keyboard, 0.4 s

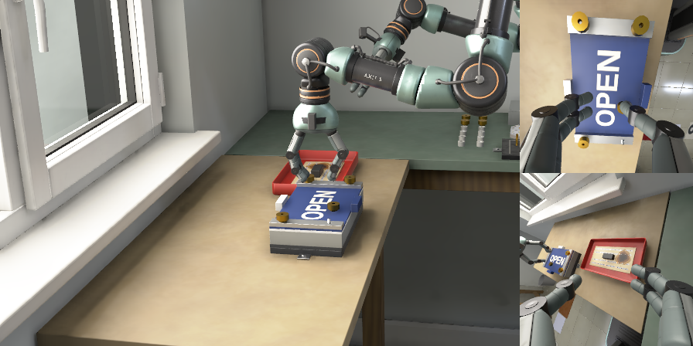R 227 462 2101, -59 66 -46, -12 50 86, 69, tips 0 -44 145, 12 43 147, -12 42 146. L 86 541 1652, 0 100 0, 97 0 -26, 38, tips 0 28 145, 12 -27 147, -12 -27 147. Base. Camera 664, -2 31 95, 100 5 0

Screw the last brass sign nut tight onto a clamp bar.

L> d9 f7 s12 q33
